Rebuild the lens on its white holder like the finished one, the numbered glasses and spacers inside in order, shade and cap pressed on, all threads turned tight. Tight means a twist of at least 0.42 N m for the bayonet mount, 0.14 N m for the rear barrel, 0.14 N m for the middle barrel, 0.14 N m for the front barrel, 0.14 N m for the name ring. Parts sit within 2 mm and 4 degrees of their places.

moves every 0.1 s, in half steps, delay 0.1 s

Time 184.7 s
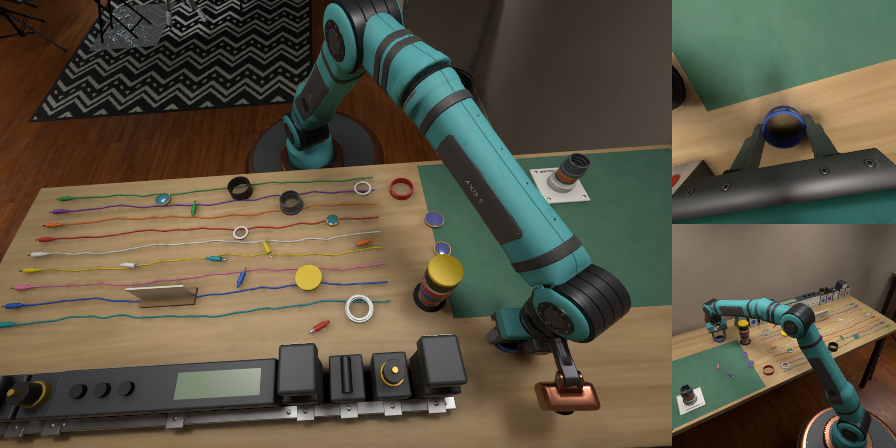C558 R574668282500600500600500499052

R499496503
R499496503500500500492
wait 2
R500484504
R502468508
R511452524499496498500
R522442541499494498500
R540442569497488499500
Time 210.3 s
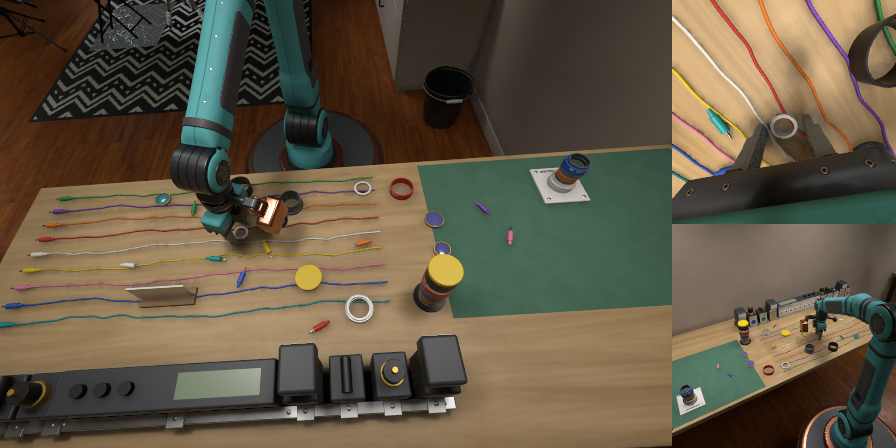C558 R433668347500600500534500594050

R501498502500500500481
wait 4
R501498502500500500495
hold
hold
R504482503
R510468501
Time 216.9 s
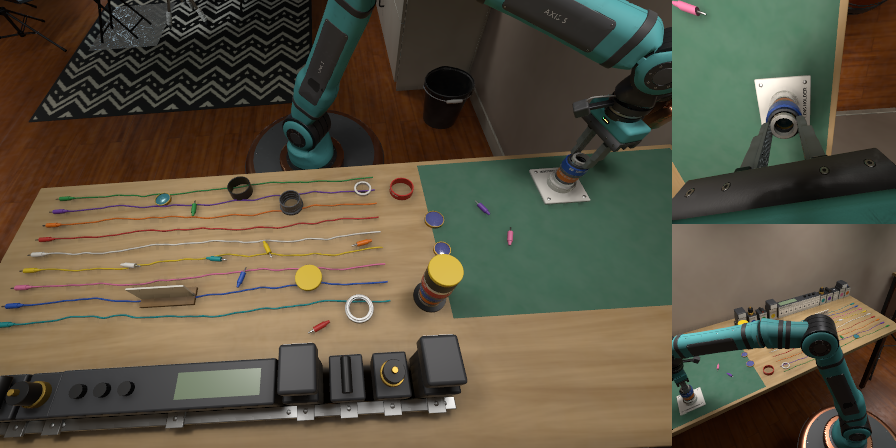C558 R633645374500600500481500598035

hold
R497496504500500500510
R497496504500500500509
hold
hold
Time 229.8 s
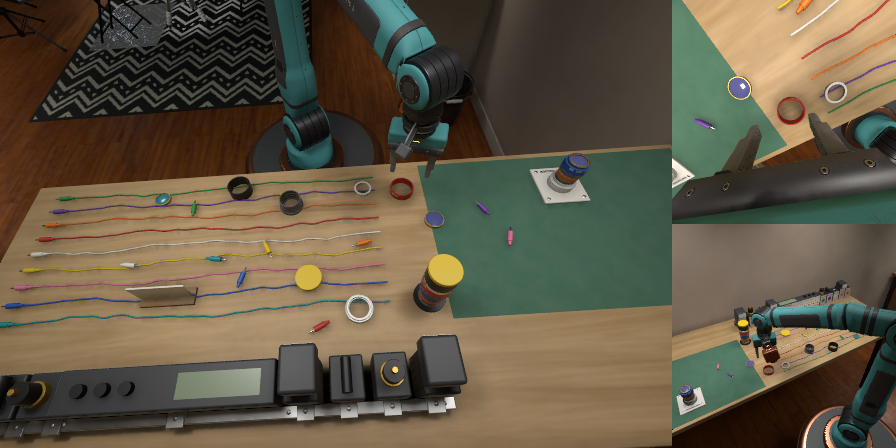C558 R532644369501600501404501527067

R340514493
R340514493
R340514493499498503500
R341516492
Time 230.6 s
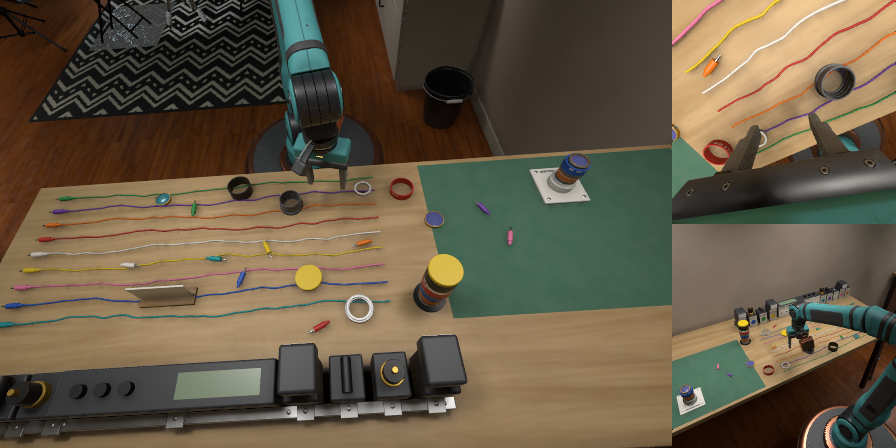C558 R482650367501600500403501524067

R376526494
R402534496501498502500
R436534496
R464530497
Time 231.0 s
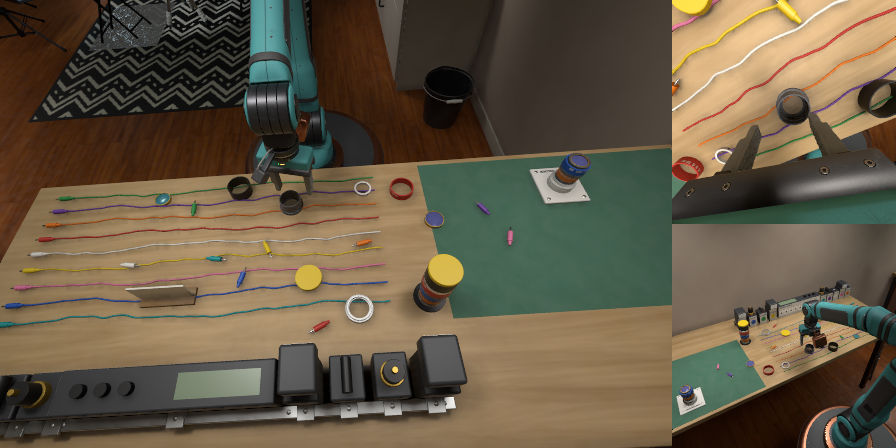C558 R466654367501600500403501523067

R483520498
R494510501
hold
hold
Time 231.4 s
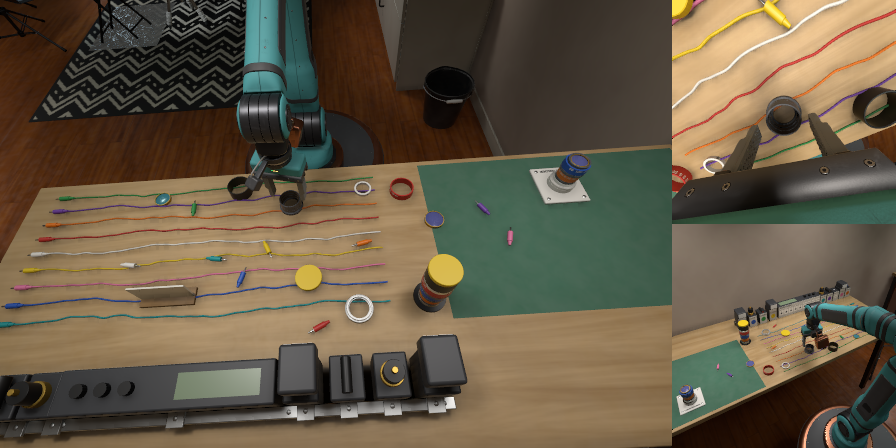C558 R463657367500600501403500523067

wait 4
R501498502
hold
hold
R501508502
R501516502
R501528502
R500534500
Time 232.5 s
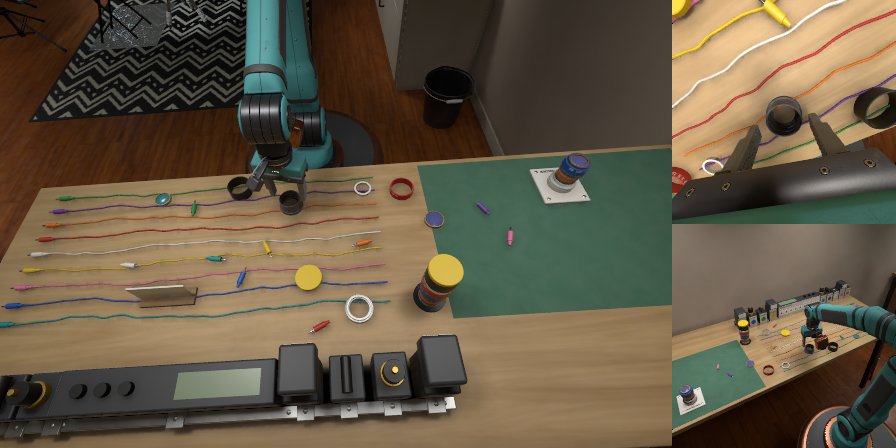C558 R463659367500600500403500523067

R501532502
R499524503
R499514503
hold
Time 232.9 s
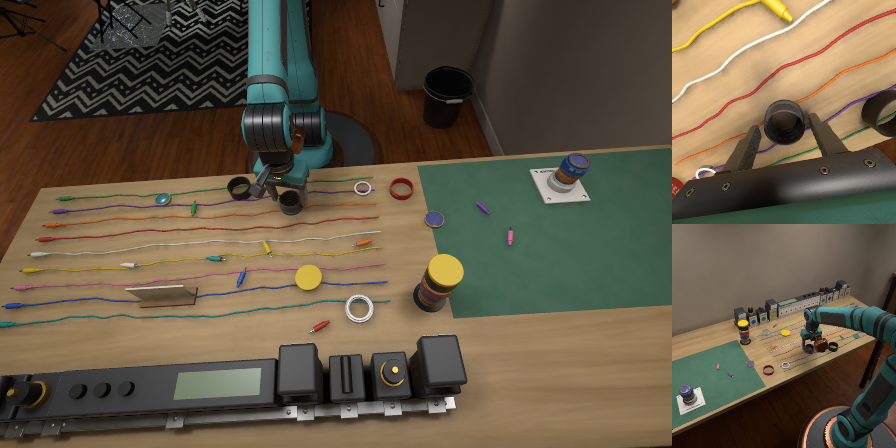C558 R463664366500600501403500523067

hold
hold
hold
R500498500498500501478
hold
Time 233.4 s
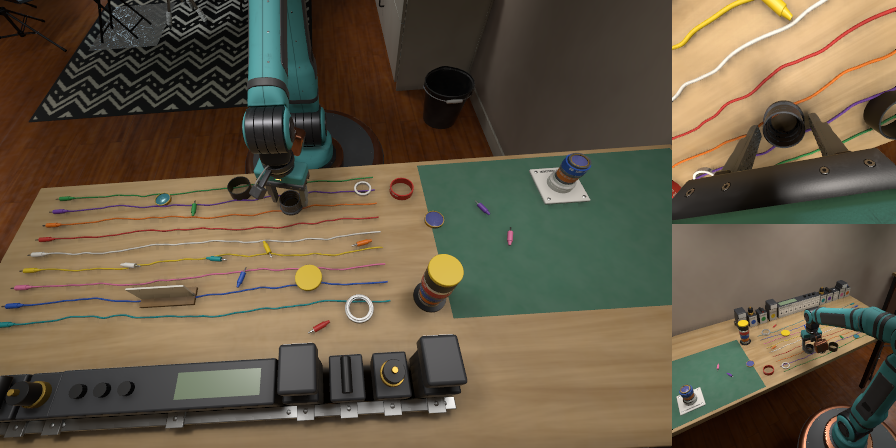C558 R463664367500600501403500523067

hold
hold
R501498502
R501498502500500500492
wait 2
R503484501
R508470502
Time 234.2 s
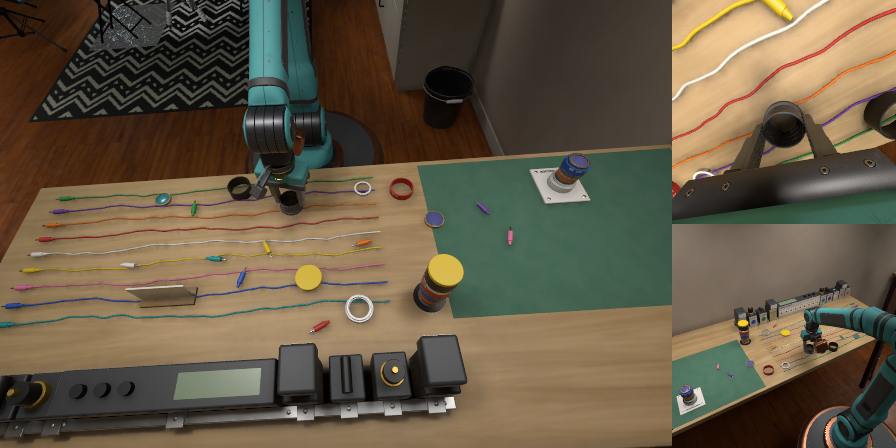C558 R463664366500600500403500523052

R524454503500496500500
R546448505500492500500
R581452507500484500500
R609460509500480500500
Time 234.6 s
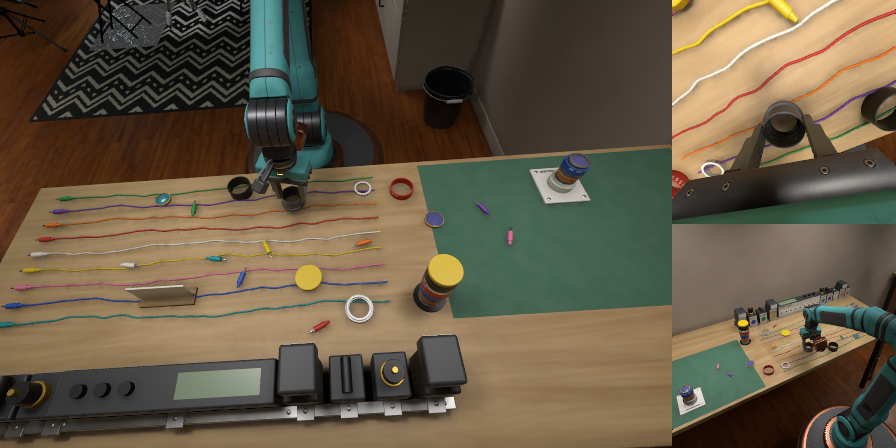C558 R466659367500600500402500521052

R633468510499476498500
R644472511501474497500
R652476512501472497500
R653476511501472497500
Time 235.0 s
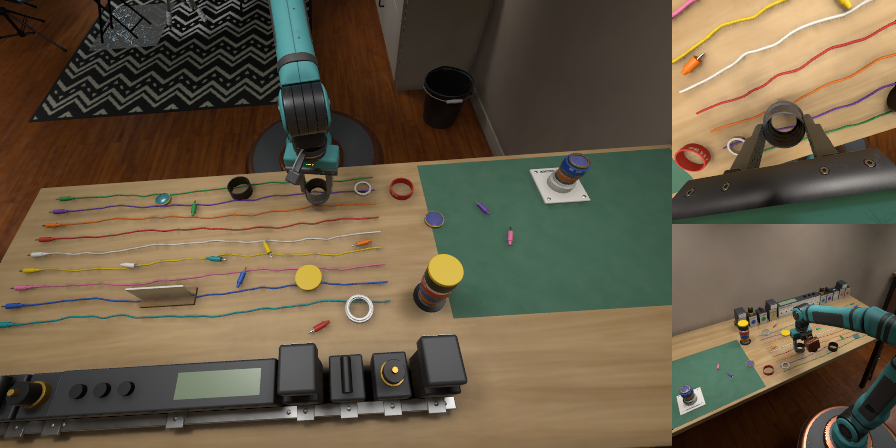C558 R484654367499600500401499510052

R654476512499472498500
R654478512499472498500
R654478512499472498500
R654478512501472497500
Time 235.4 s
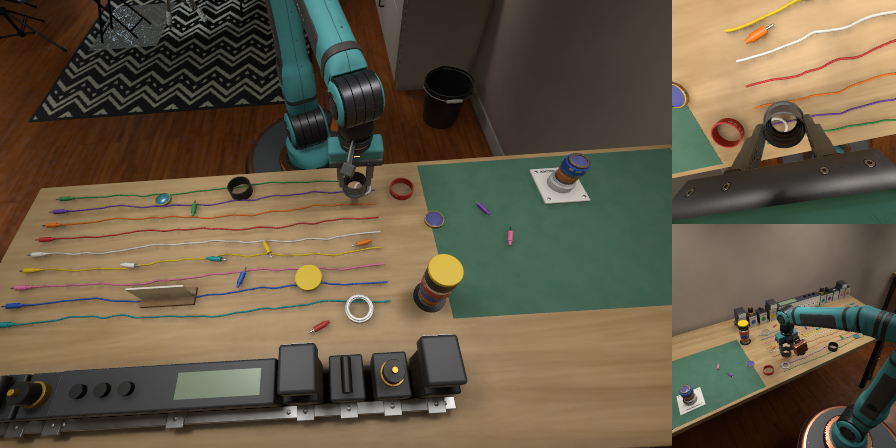C558 R507651368499600500400499496052

R654476512501472497500
R653478511502472499500
R653476511501472497500
R653478511502472499500
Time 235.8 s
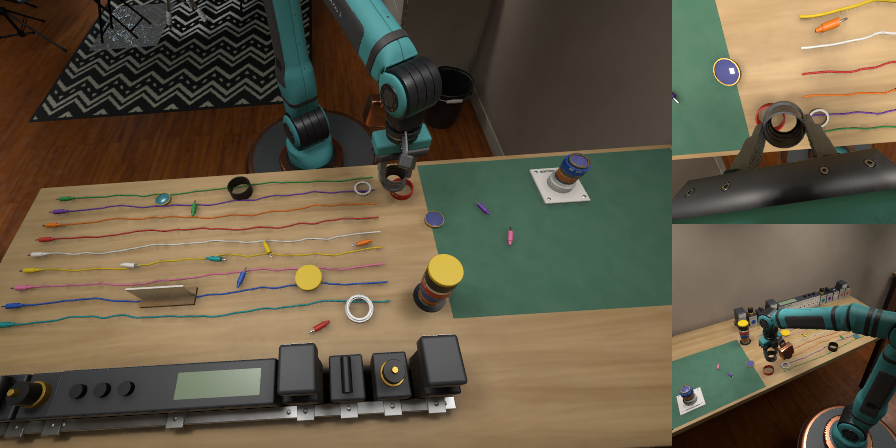C558 R530647369499600500402499482052

R654478512501472497500
R654478512499472498500
R654478512499472498500
R653476511499472498500
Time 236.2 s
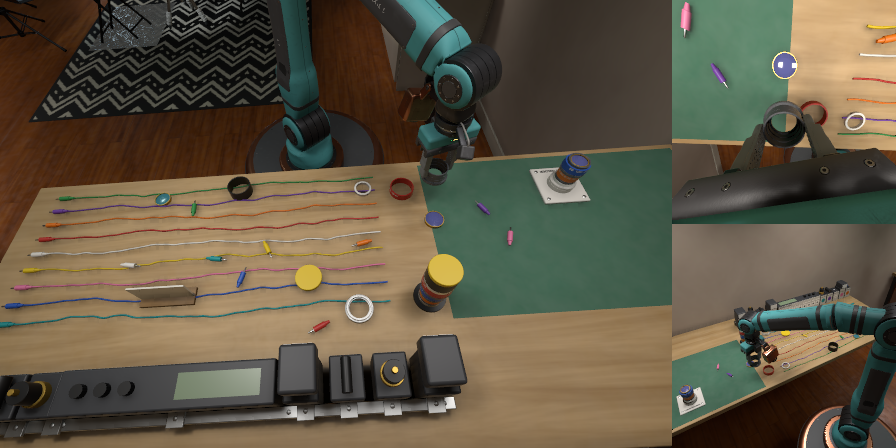C558 R556644371499600500406500466052

R653476511501472497500
R653476511502474499500
R652476512502474499500
R652476512499472498500
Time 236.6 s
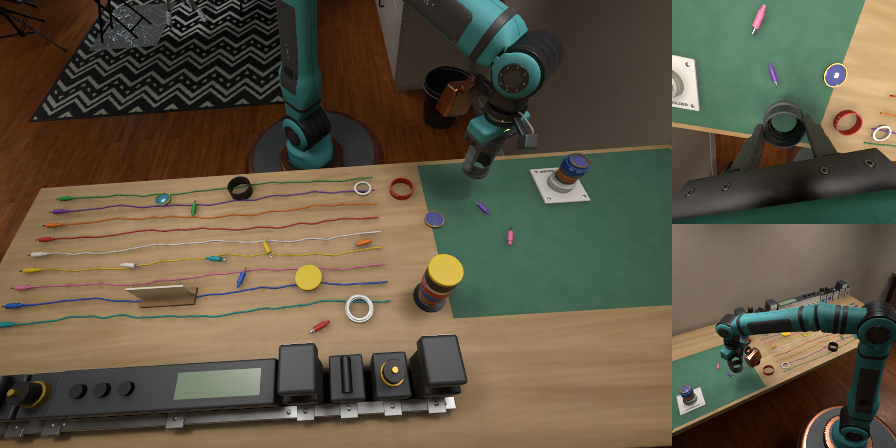C558 R576641371500600500411500454052

R652478512499472498500
R652478512499472498500
R652478512499472498500
R649478511501474497500
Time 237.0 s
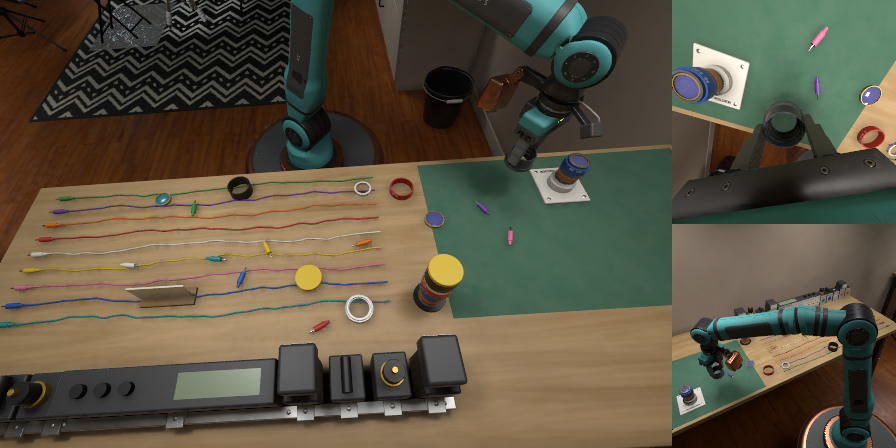C558 R599638373499600500419500442052

R642478510501474497500
R630484510500476500500
R609496509500480500500
R586510508499486498500
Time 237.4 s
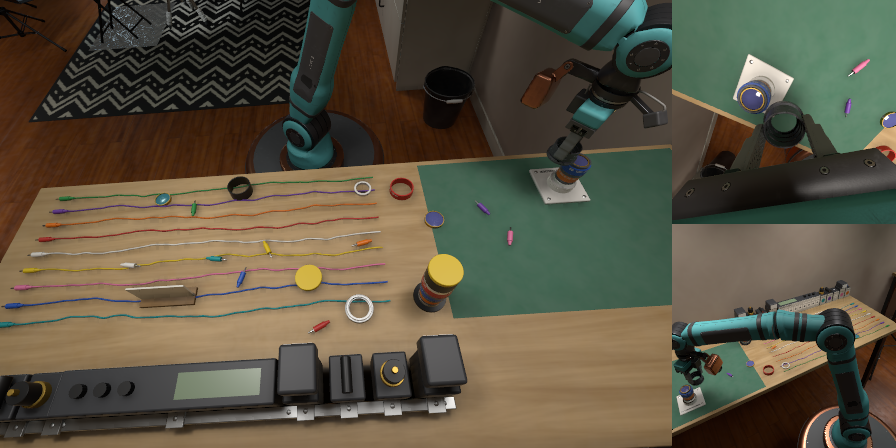C558 R622635373500600500427500431052

R554520507
R530522504
hold
R504508503
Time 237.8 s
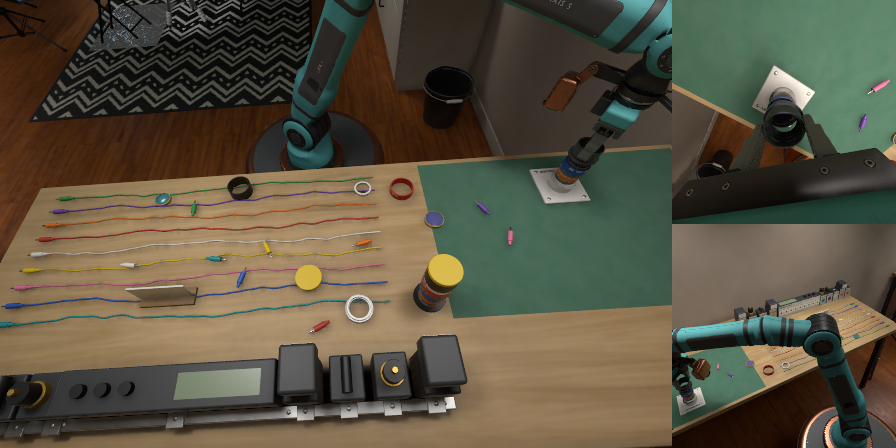C558 R633637374500600500432500427052

R501502502
hold
hold
hold
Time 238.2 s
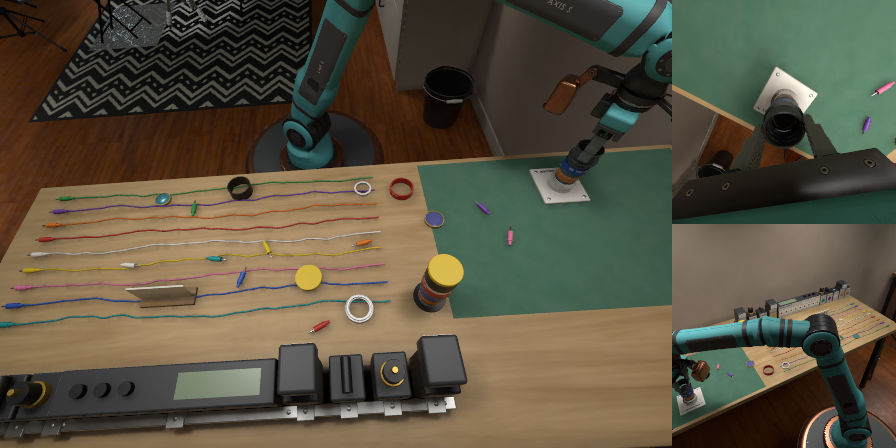C558 R633639374500600500432500427052

hold
hold
R496496502
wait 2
R496502502
R496506502
R498510501
R498510501500506500500
R498506501500546500500
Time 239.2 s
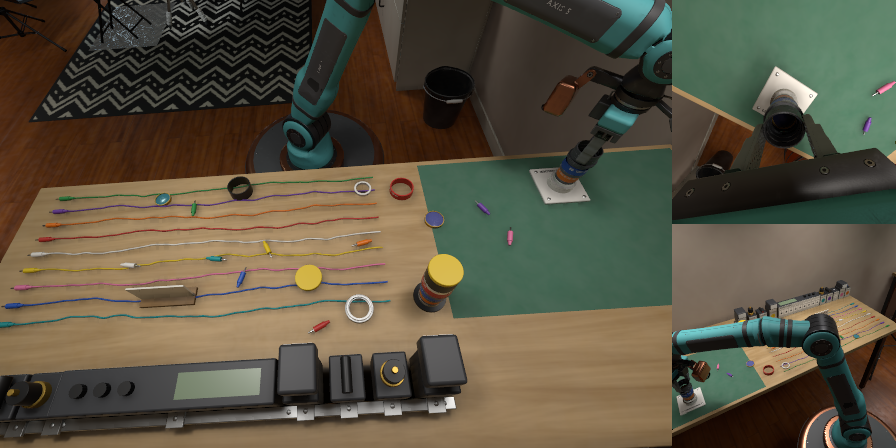C558 R633640374500600500432500427052

R496502502501592502500
R496498502500630500500
R498498501500648500500
R498498501500654500500
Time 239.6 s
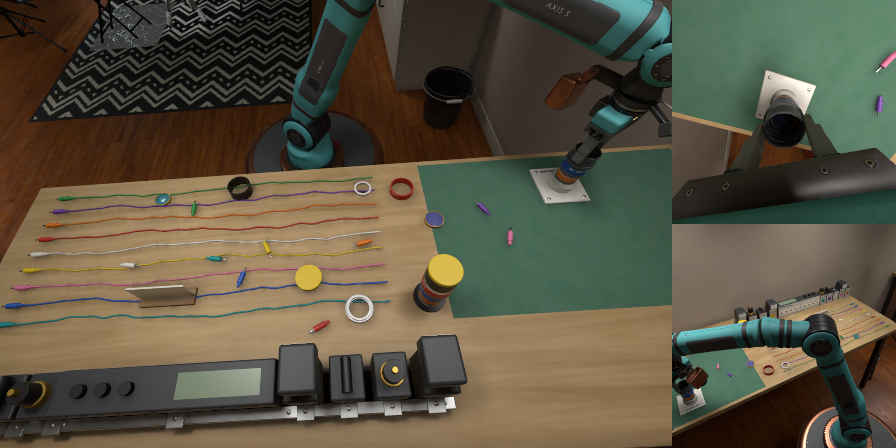C558 R633641374500600500411500455052

R498498501500658500500
R496498502500660500500
R496498502500660500500
R496498502500660500500
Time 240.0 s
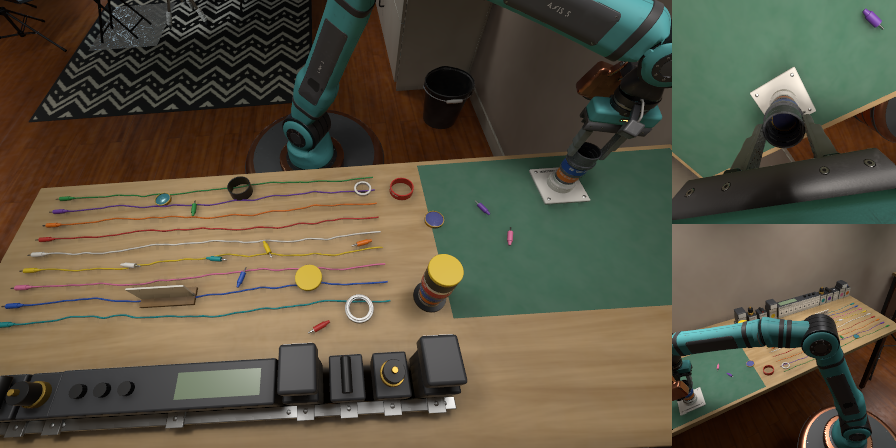C558 R633641374500600500406500535052

R499498503500658500500
R499498503500658500500
R499498503500658500500
R499498503500660500500
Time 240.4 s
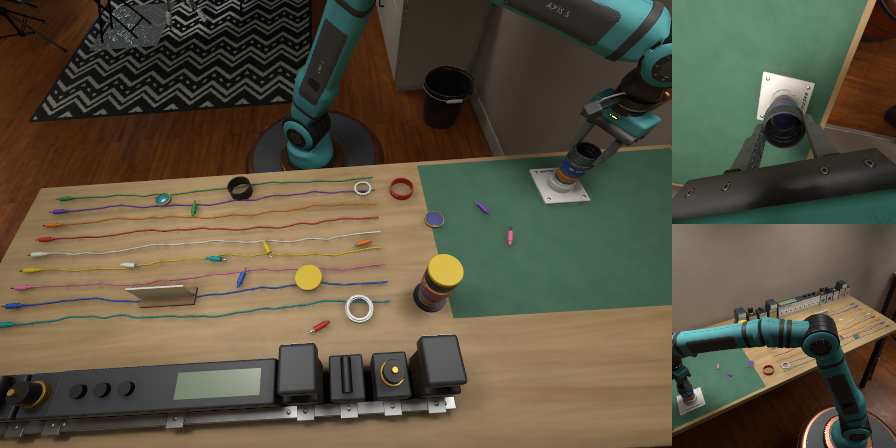C558 R633641374500600500463500593052

R498498501500660500500
R498498501500660500500
R498498501500660500500
R498498501500660500500
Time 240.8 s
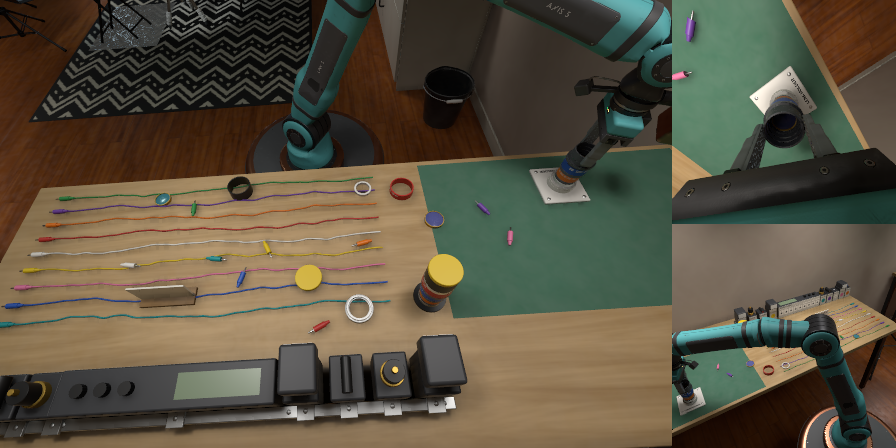C558 R633641374500600500544500590052

R499498503500660500500
R499498503498658501500
R499498503498658501500
R498498501500658500500
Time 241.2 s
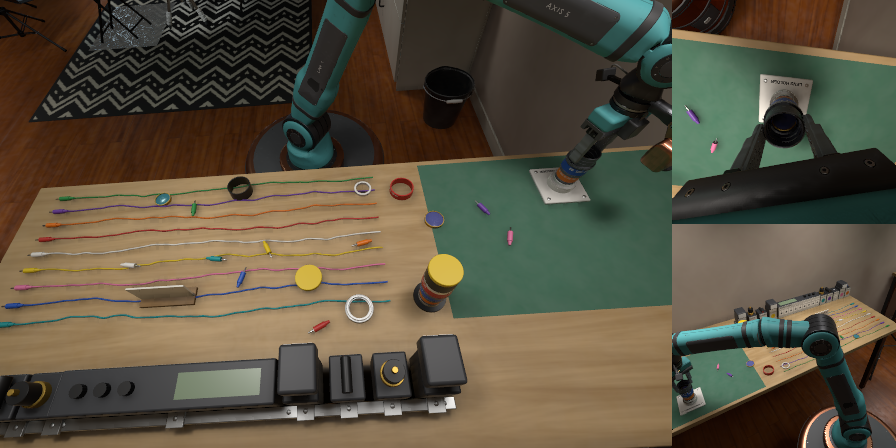C558 R633641374500600500596500527052

R498498501500660500500
R498498501500660500500
R498498501499660503500
R498498501501660502500
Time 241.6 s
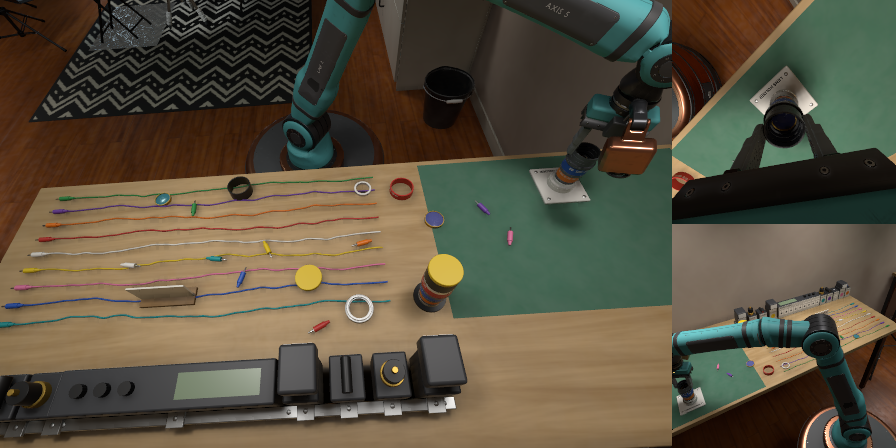C558 R633641374500600500585500447052

R498498501501660502500
R498498501500660500500
R498498501500652500500
R498498501500612500500
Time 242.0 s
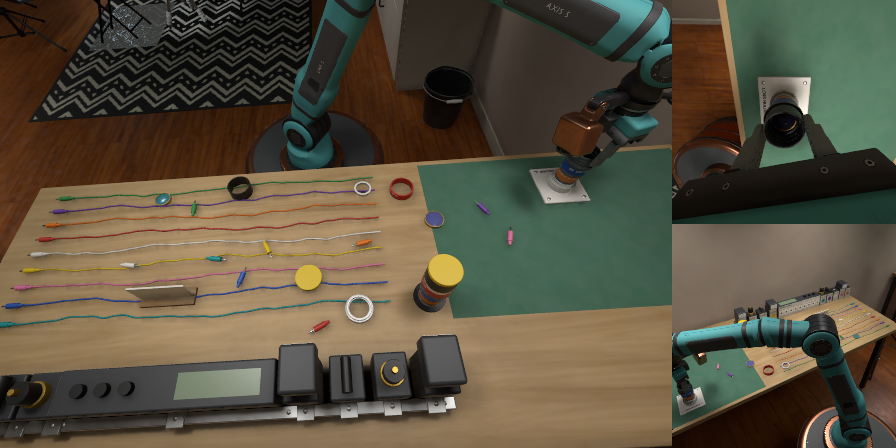C558 R633641374500600500517500401052

R498498501501566502500
hold
R498498501500510500500
hold
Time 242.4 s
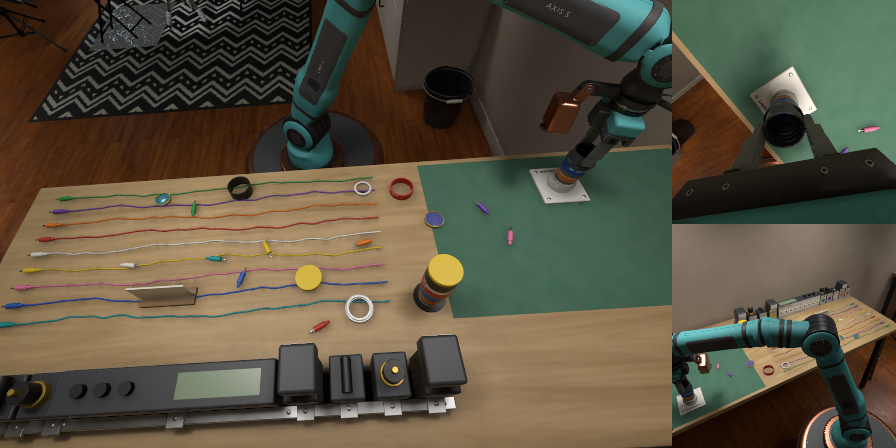C558 R633641374500600500469500405052

hold
hold
R498498501500454500510
R498498501500408500508
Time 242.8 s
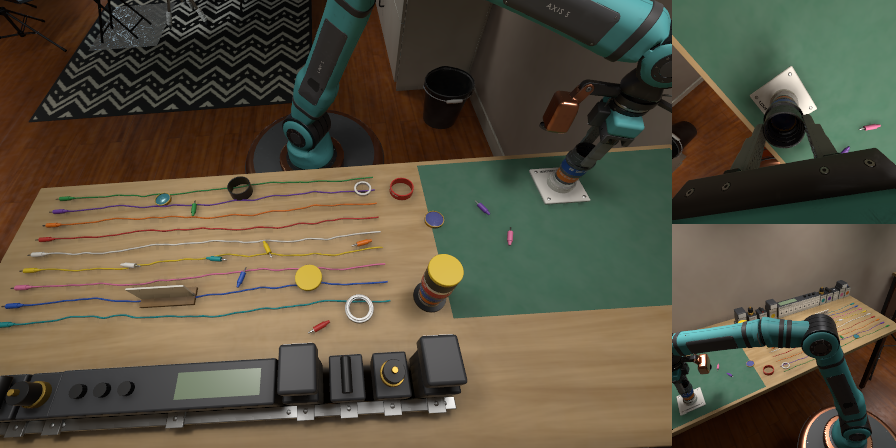C558 R633641374500600500468500405052

R498498501500368500500
R497496504499350498500
R497496504499344498500
R497496504499340498500
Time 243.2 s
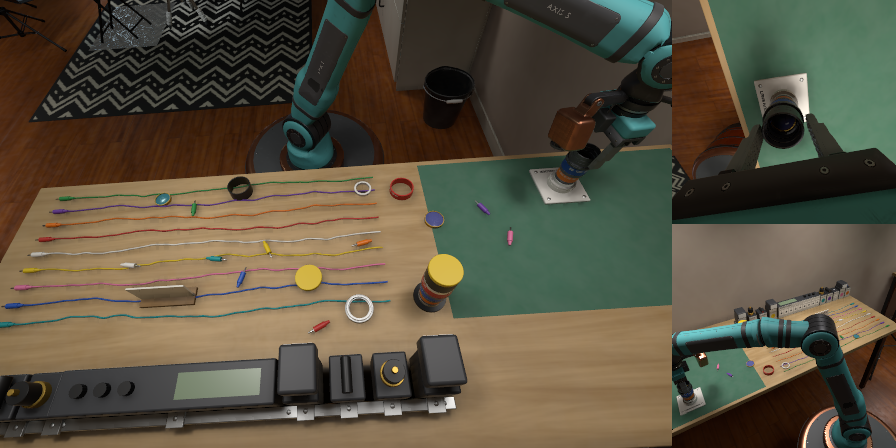C558 R633641374500600500522500402060

R499496503499340498500
R499496503500340500500
R498496501500342500500
R496496502499342498500
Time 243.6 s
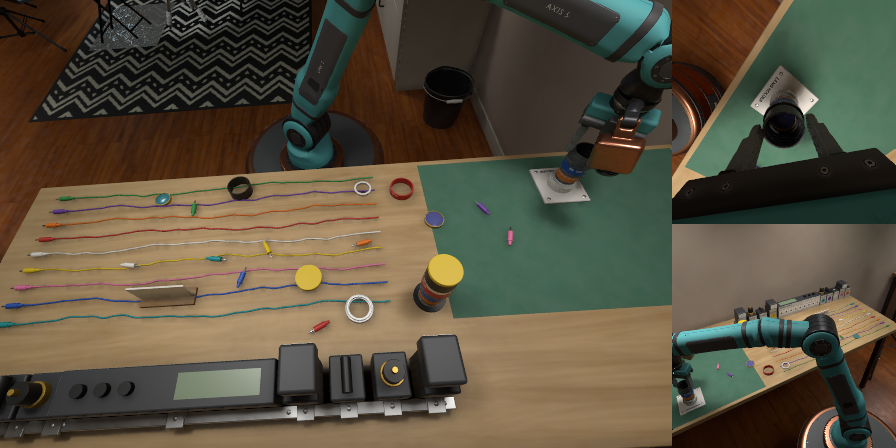C558 R633641374500600500587500451060

R496496502499342498500
R496496502499340498500
R499496503499340498500
R499498503500340500500
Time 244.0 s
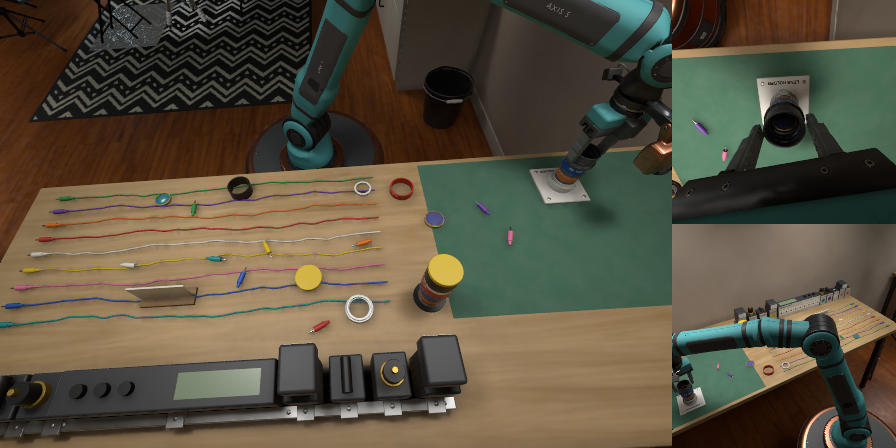C558 R633641374500600500595500532060

R498498501500340500500
R498498501500342500500
R498496501502342499500
R498496501502342499500
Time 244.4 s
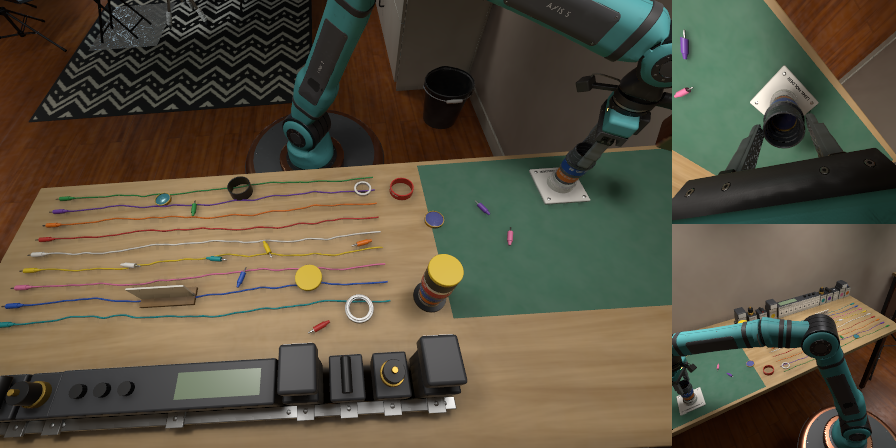C558 R633641374500600500540501592060

R498496501502340499500
R498496501500340500500
R499496503500340500500
R499496503500342500500
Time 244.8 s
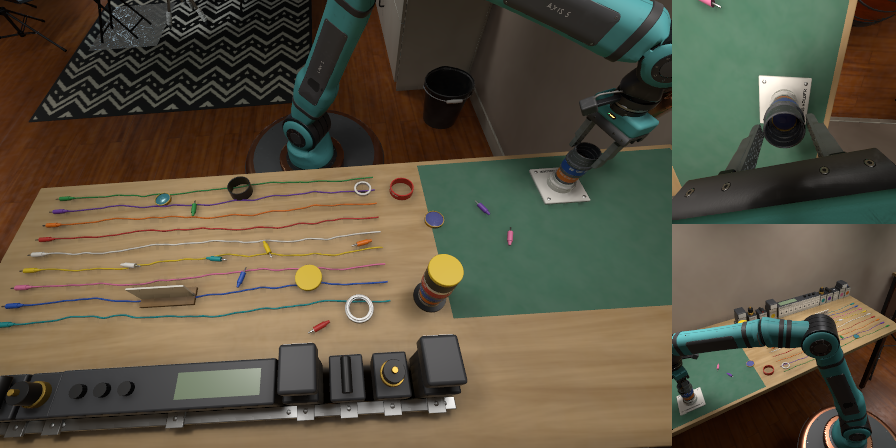C558 R633641374500600500459500591060

R499498503502342499500
R498498501502342499500
R498498501500340500500
R496496502500340500500
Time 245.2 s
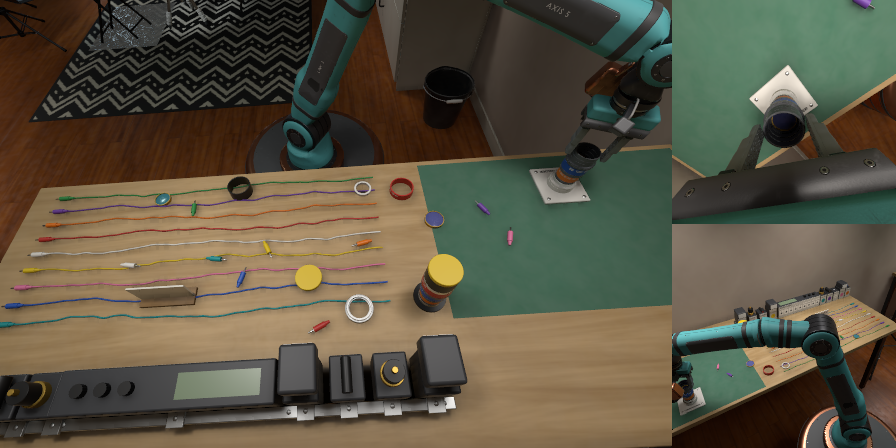C558 R633641374500600500405500531060

R496496502500340500500
R497496504500348500500
R498498501500388500500
R499498503500432500500
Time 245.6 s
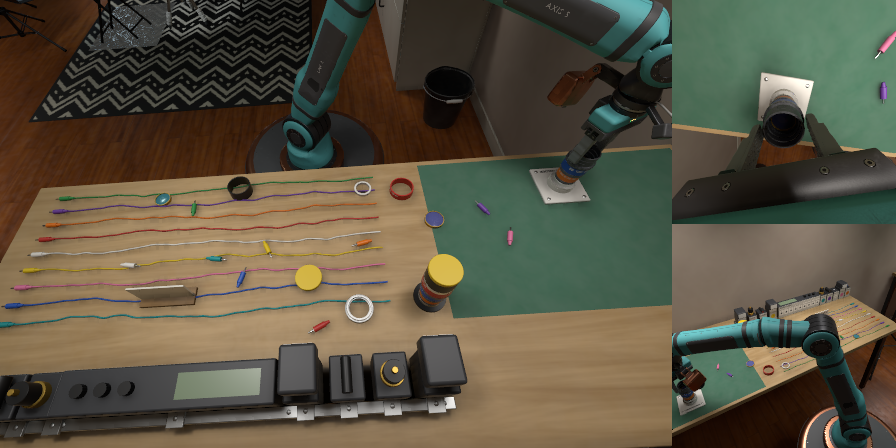C558 R633641374500600500413500450060

hold
hold
R498496501
R498496501
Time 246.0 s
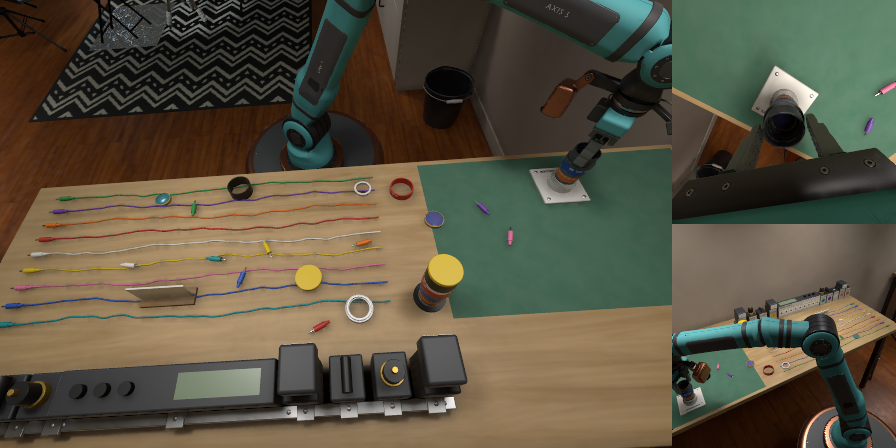C558 R633641374500600500432500427060

hold
R498496501500508500489
R498496501500548500500
R499496503500592500500
R498498501500630500500
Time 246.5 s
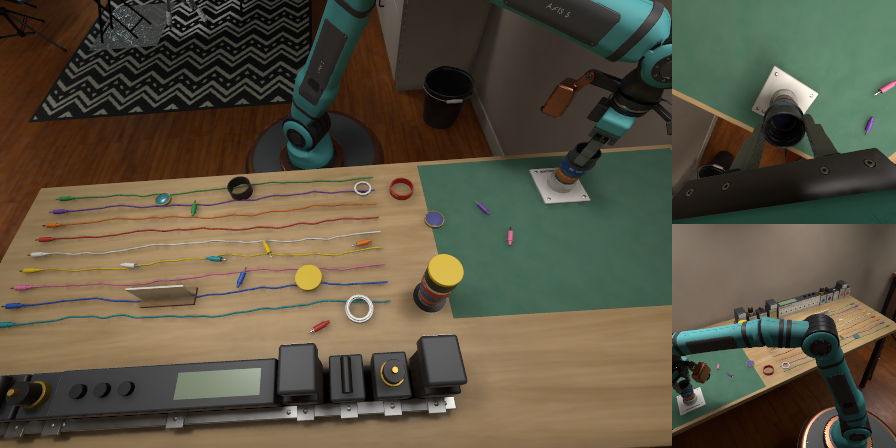C558 R633641374500600500428500430052

R498498501500650500500
R498498501500656500500
R498498501500658500500
R498498501498658501500
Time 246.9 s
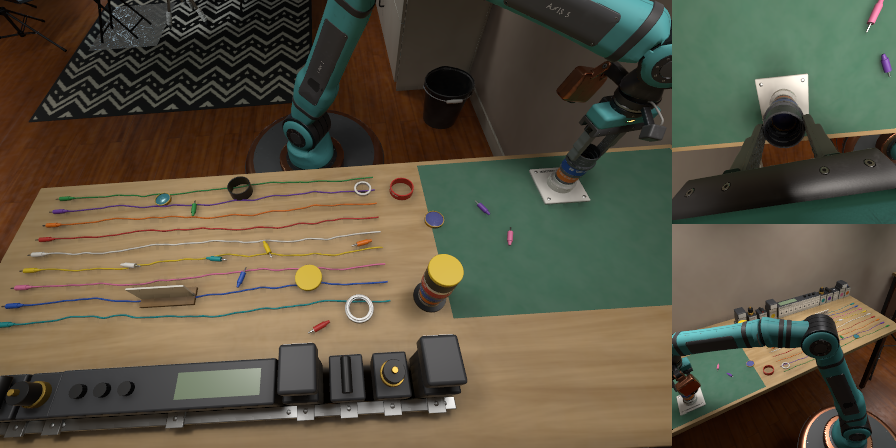C558 R633641374500600500400500494052

R498498501498660501500
R498498501498660501500
R496498502500660500500
R498498501500660500500
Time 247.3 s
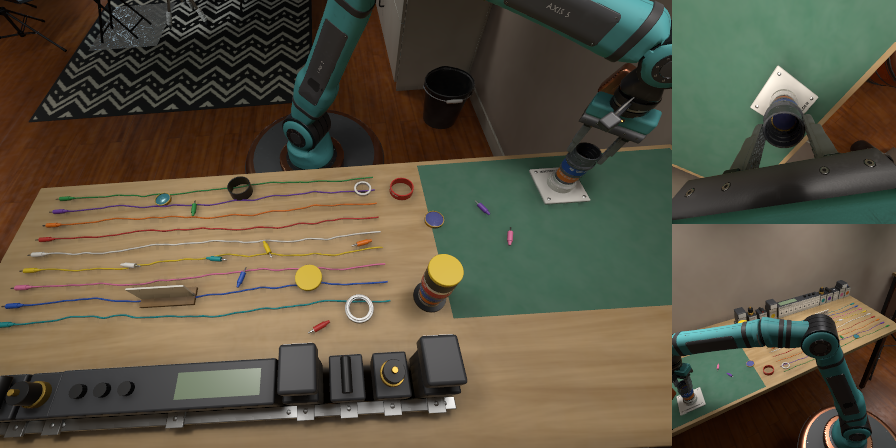C558 R633641374500600500429500570052

R498498501500660500500
R499498503498660501500
R499498503498658501500
R499498503500658500500
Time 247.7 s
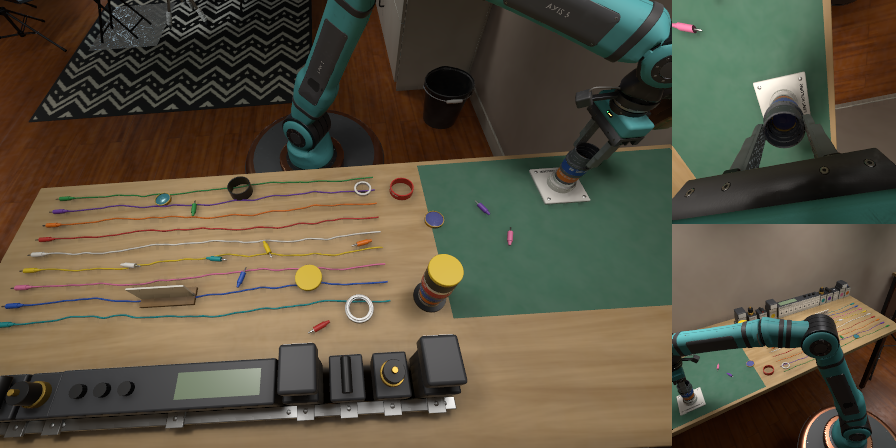C558 R633641374500600500504500600052

R498498501500658500500
R498498501500660500500
R498498501498660501500
R498498501498660501500
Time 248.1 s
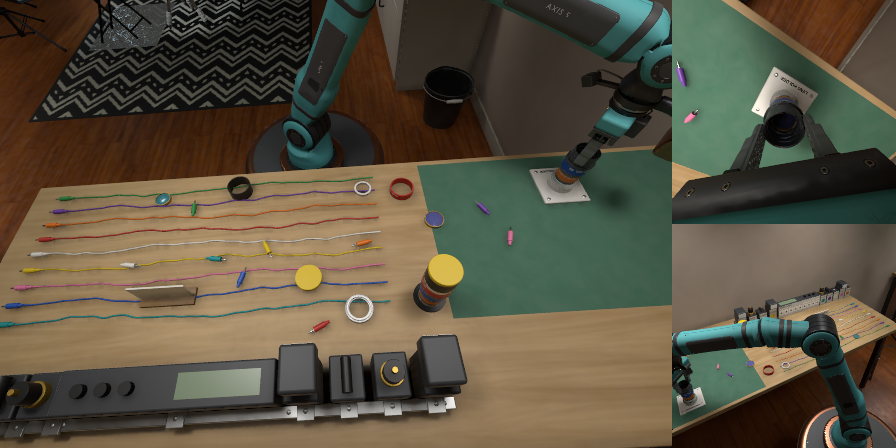C558 R633641374500600500577500564052

R498498501498660501500
R498498501500660500500
R498498501500660500500
R498498501500660500500
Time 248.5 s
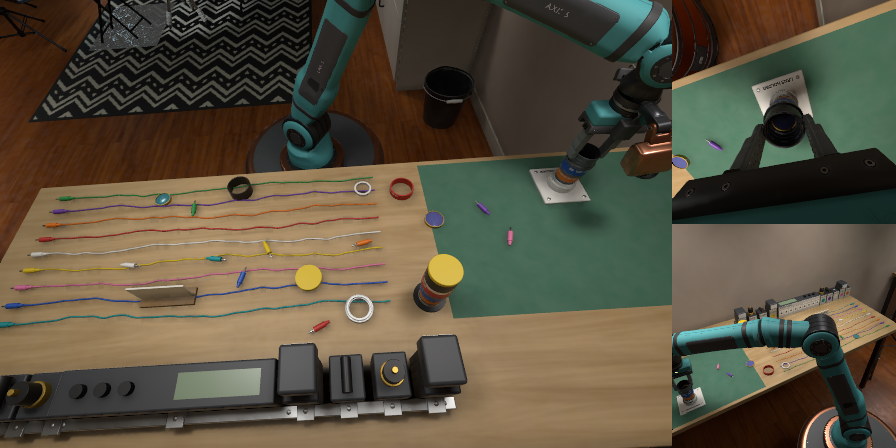C558 R633641374500600500599500485052

R498498501501660502500
R498498501501658502500
R498498501501658502500
R498498501501658502500
